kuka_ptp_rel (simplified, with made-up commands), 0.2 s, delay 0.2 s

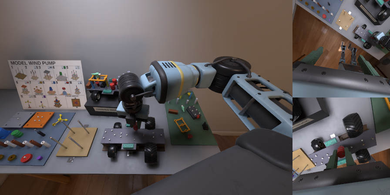R joints 115 26 -92 111 -92 88 -63, 428 -64 128, -1 0 -100, -51 -86 0, 22. L joints 158 46 -84 105 -50 115 -110, 367 225 464, 0 0 -100, 0 -100 0, 110. Torso joints 407. Base. Head -20 45. Camera 190 -27 535, 67 -24 -71, -34 -94 0

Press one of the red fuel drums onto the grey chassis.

R: PTP_REL {A1 0.05, A2 -0.30, A3 -0.25, A4 0.05, A5 -0.39, A6 0.09, A7 0.41}
R: GRIP(0.1)
L: PTP_REL {A1 -0.01, A2 0.06, A3 0.00, A4 0.02, A5 -0.01, A6 0.01, A7 -0.03}
